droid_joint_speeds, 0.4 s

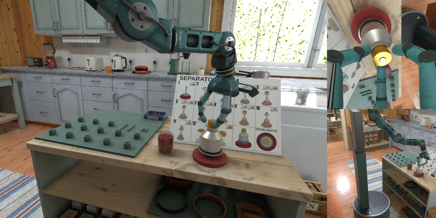R joints 41 44 46 3 -65 172, 483 -361 140, -22 15 -96, -80 53 27, 43, tips 0 -30 152, 26 15 152, -25 15 152. Torso joints 784. Base. Camera -102 -421 340, 89 37 -28, 39 -92 3

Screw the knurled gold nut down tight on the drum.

[0.01, 0.00, 0.01, 0.34, -0.11, -0.86, 0.71, 0.000, 0.000, 0.000, 0.000, 0.000, 0.000, 0.000, 0.000, 0.000, 0.000, 0.000, 0.000, 0.000]
